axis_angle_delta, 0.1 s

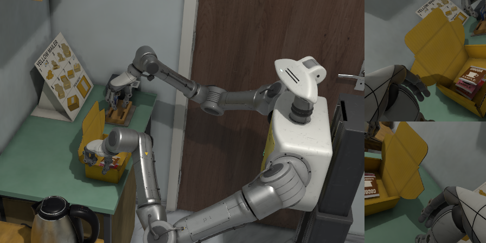R 723 -350 134, 2 2 -100, 87 50 3, 21, tips 15 32 135, 26 70 136, 7 69 135, -11 43 71. L 697 27 127, 8 -4 -100, -88 46 -9, 44, tips 14 -21 134, 25 -81 136, 7 -81 135, -11 -43 72. Base. Camera 273 1370 1347, 9 -81 -58, -98 -16 8

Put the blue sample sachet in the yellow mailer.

right position: 1.9 -5.3 0.1; rotation: -0.04 0.03 -1.00 10.0; gripper: 2.2; thumb: 0.0 0.0 0.0; index: 0.0 -0.1 0.0; middle: 0.0 0.0 0.0; ring: 0.0 0.0 -0.1
left position: 0.0 0.0 0.0; gripper: 4.4; thumb: 0.0 0.0 0.0; index: 0.0 0.0 0.0; middle: 0.0 0.0 0.0; ring: 0.0 0.0 0.0
base: 0.0 0.0 0.0
